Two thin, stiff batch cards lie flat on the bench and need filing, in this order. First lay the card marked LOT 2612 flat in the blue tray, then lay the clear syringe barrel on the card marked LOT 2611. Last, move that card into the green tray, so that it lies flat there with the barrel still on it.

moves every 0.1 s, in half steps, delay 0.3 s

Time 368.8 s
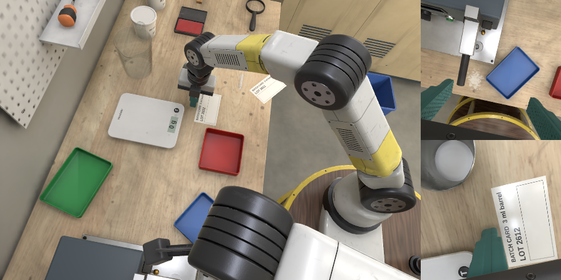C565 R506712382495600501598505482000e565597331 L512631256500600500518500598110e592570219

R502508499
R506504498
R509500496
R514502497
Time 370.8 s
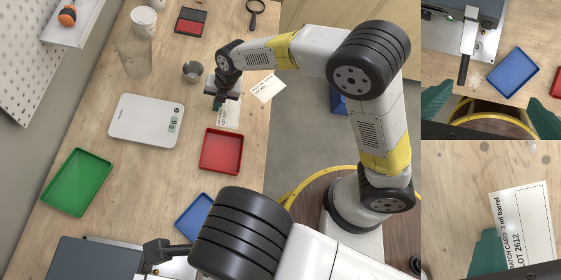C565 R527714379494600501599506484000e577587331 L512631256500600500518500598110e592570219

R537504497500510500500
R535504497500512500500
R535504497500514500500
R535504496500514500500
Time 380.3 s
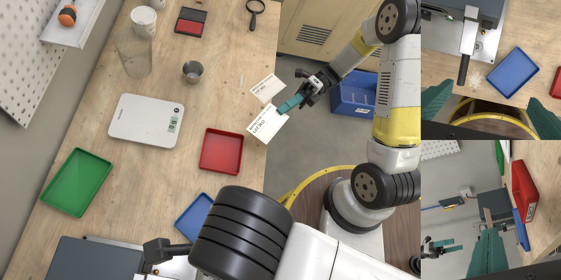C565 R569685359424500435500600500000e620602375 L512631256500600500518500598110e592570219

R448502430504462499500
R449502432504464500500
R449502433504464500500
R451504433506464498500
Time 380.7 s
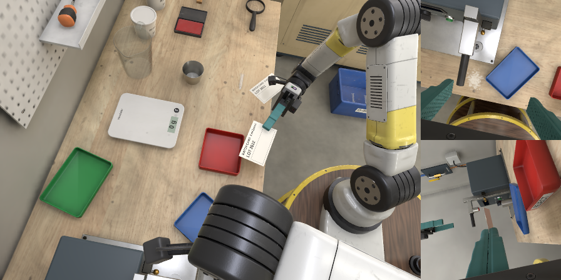C565 R558685344445501416501600501000e609602373 L512631256500600500518500598110e592570219

R451502433508466499500
R452502435509466501500
R451502437509464501500e432512468
R451502437508464499500
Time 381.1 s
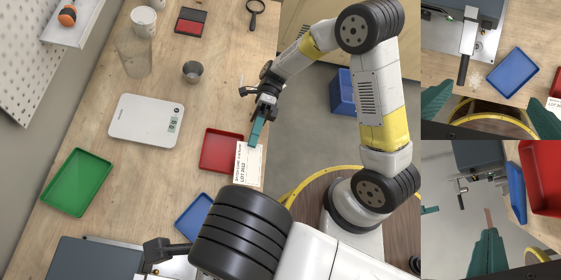C565 R546686330470505405501600505000e596603369 L512631256500600500518500598110e592570219

R451502437509466501500
R453504437509466501500
R452502439508466504500
R452502439508466504500
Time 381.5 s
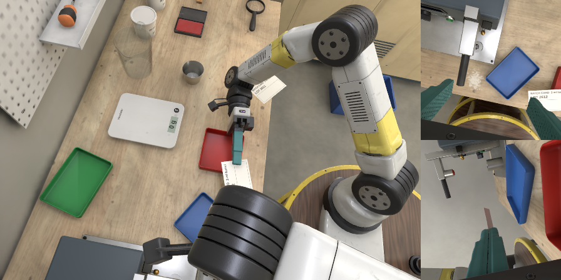C565 R534687314500512401497599512000e579606360 L512631256500600500518500598110e592570219

R452504441508466504500
R452504441508466505500
R453502443508466505500
R456506446508468505500
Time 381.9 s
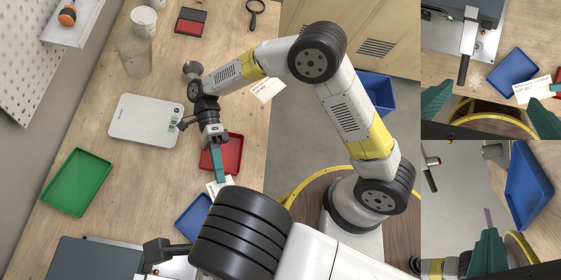C565 R524687303523517404492598516000e568610354 L512631256500600500518500598110e592570219

R473520450510474509500
R491532454512482510500
R506532466510492509500
R512528481507498508500
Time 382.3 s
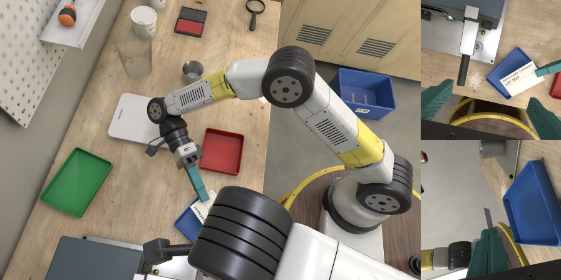C565 R514690290547526416482596520000e552619341 L512631256500600500518500598110e592570219

R509516495
R504504499
hold
R502498499
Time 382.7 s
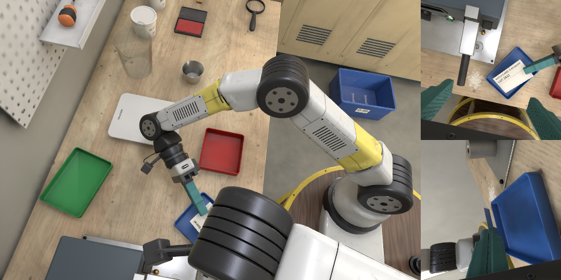C565 R515696285549533419477594524000e551619338 L512631256500600500518500598110e593570219

R504500499
R507512495
R508524493
R506530493
R505528496
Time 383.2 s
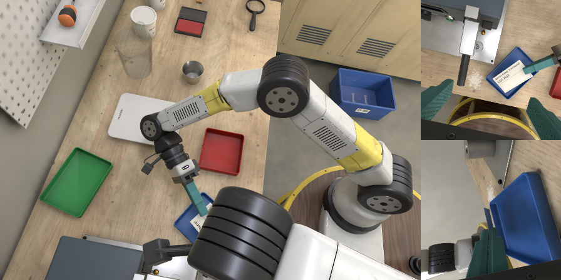C565 R515696285549533419476594525000e551619338 L512631256500600500518500598110e592570219

R504516499
R502504499
hold
hold
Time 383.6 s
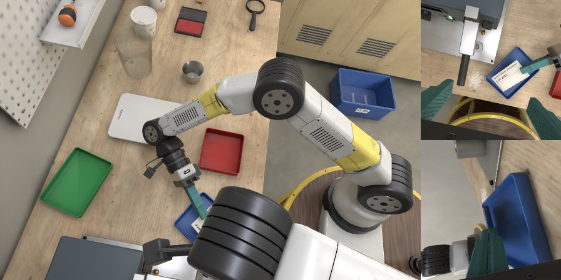C565 R516702284549533419476594524000e549622338 L512631256500600500518500598110e592570219

R502500499500500500522
hold
hold
hold
hold
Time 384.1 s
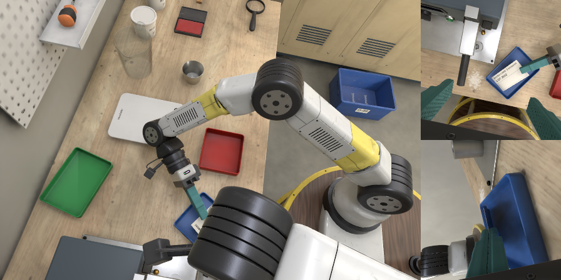C565 R516703284549533419476594524000e549622338 L512631256500600500518500598110e592570219

hold
hold
hold
R502500499504500505500
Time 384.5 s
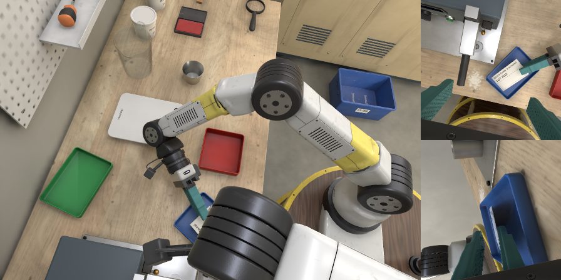C565 R516703284549533419477594524022e549622338 L512631256500600500518500598110e592570219

R504502499510500509500
R504502499516500513500
R502504499520500518500e517454477
R502506499524500523500
R502508499524500525500
R502508499524500525500
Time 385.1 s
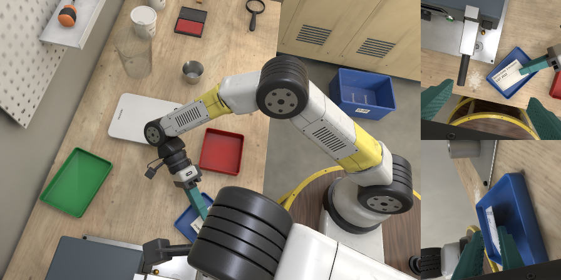C565 R516704284547541422471591531022e551618337 L512631256500600500518500598110e592570219

R500508500525500522500
R500510500525500522500
R499510503525500522500
R499508503523500521500
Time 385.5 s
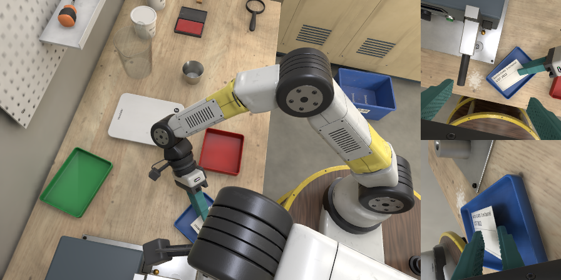C565 R516706284537562431456578545022e557605332 L512631256500600500518500598110e592570219

R499506503518500519500
R493506509513500512500
R487502516
R492500512503500501500
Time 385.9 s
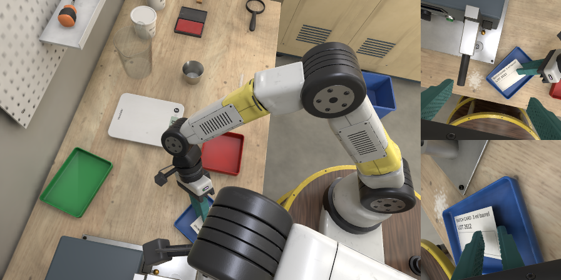C565 R515708284525578443445560558022e564596326 L512631256500600500518500598110e592570219

hold
R502498499
hold
R502496499500500500510
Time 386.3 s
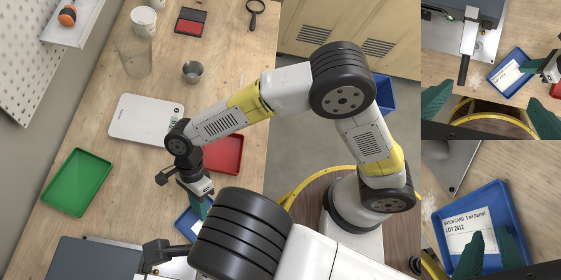C565 R513709286521583448441553561022e565594325 L512631256500600500518500598110e592570219

R502480499
R504460505
R511446528503496501500
R518442555508490504500
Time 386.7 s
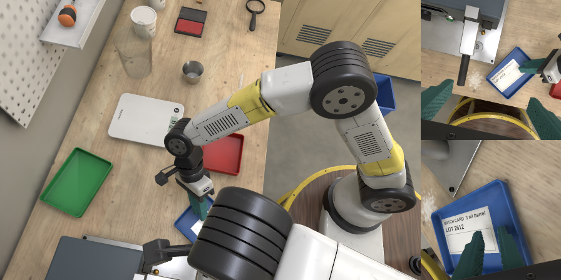C565 R513708286521583448442553561022e566594325 L512631256500600500518500598110e592570219

R528464581510486505500
R535490598512484504500
R538502607513484506500
R537502610514482508500
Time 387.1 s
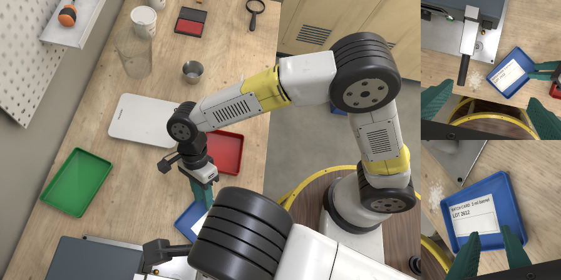C565 R516697295521585453437549560032e572589325 L512631256500600500518500598110e592570219

R536502608514482508500
R536504608514482508500
R536504608514484508500
R534502607514484508500
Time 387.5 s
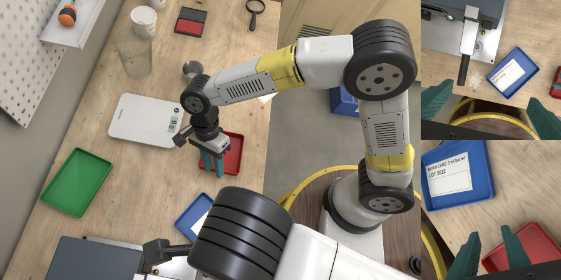C565 R523697319522590464428540556032e579586329 L512631256500600500518500598110e592570219

R534502607514482508500
R534502607512482510500
R534502607512482510500e518496515
R536502606512482510500
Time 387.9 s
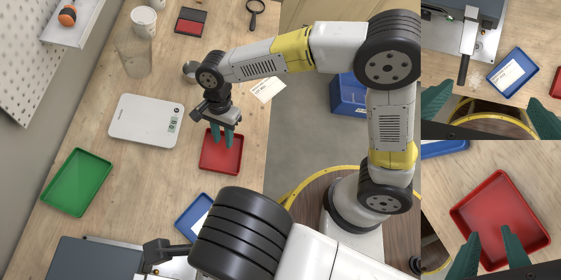C565 R530698343520595475419531550032e585584334 L512631256500600500518500598110e592570219

R533502605512482510500
R534500607511482511500
R534500607511482513500
R534502607511482513500
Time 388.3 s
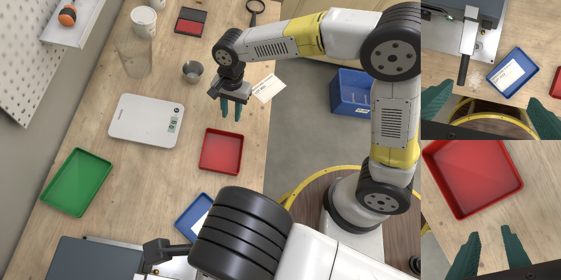C565 R537699366515598486411520540032e590583338 L512631256500600500518500598110e592570219

R533502605509482514500
R532504601509482512500
R527516588509484512500
R521532569506486511500
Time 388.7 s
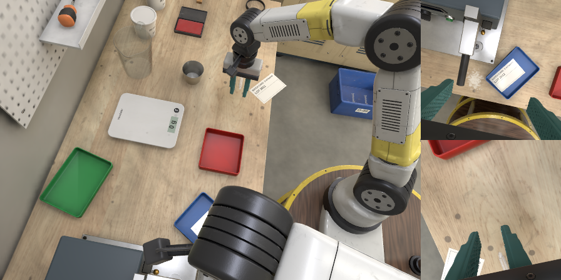C565 R544700390508600494404509528032e595584344 L512631256500600500518500598110e592570219

R513538540
R505536513503498501500
R502520499
hold
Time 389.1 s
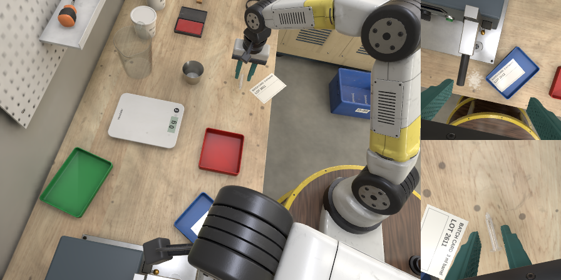C565 R550705408500600499402500517032e598587352 L512631256500600500518500598110e592570219

R503498497
hold
R501500497500500500497
R503508497500500500496
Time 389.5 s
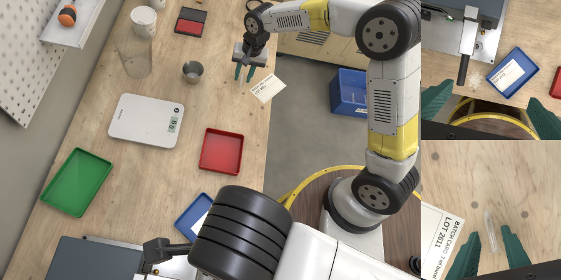C565 R550709409500600500401500517032e596590354 L512631256500600500518500598110e592570219

R505516496
R504518499
R502516499
R501508497500500500497
hold
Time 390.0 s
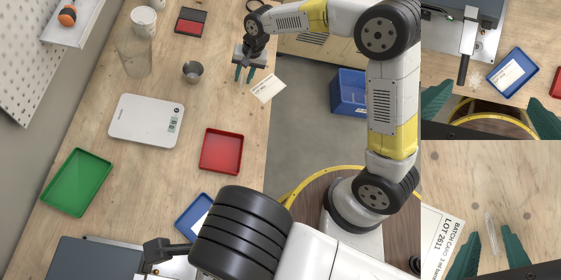C565 R550711409500600500401500517032e596590355 L512631256500600500518500598110e592570219

R501498497501500502497
hold
R502498499500500500497
hold
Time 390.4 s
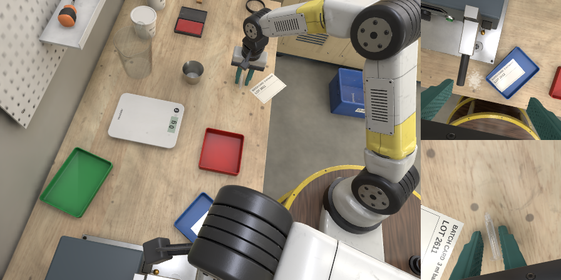C565 R550713409500600500401500517025e595591356 L512631256500600500518500598110e592570219

R501498497500500500497
hold
R501498497502500499497
hold
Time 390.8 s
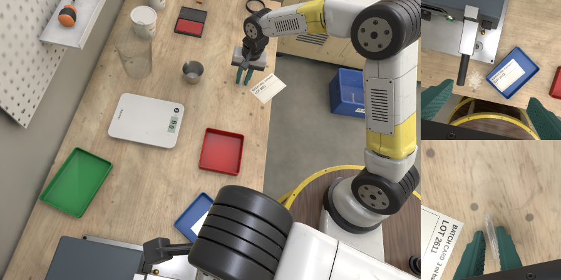C565 R550714409500600500402500517019e595591356 L512631256500600500518500598110e592570219

R501498497500500500497
hold
R502498499500500500497
hold
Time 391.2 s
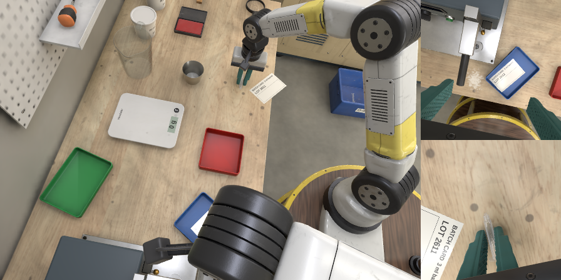C565 R550714409500600500401500517013e595591356 L512631256500600500518500598110e592570219

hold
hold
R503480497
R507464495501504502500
